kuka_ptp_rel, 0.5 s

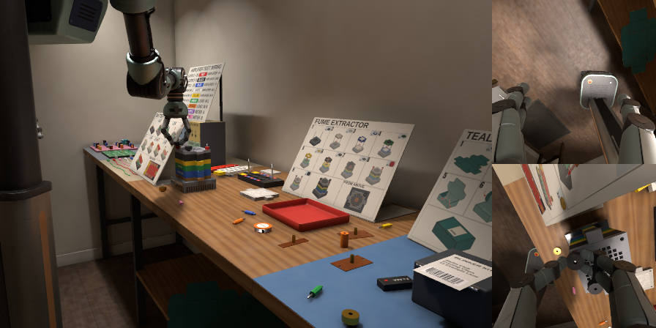R joints 32 -9 68 -8 -100 71, 582 -166 178, 0 0 -100, 38 -93 0, 17, tips 0 -17 145, 12 17 146, -12 16 146. L joints -5 24 123 27 -115 105, 367 309 221, 0 0 -100, 0 -100 0, 126, tips 0 75 145, 12 -74 147, -12 -74 147. Torso joints 891. Base. Camera -797 -615 350, 97 13 -18, 14 -99 0

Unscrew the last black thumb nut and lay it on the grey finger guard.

R: PTP_REL {A1 -0.30, A2 0.15, A3 0.57, A4 0.03, A5 -0.09, A6 -61.13}
R: GRIP(1.8)
R: SET_middle({middle_x 0.0, middle_y -0.5, middle_z -0.6})
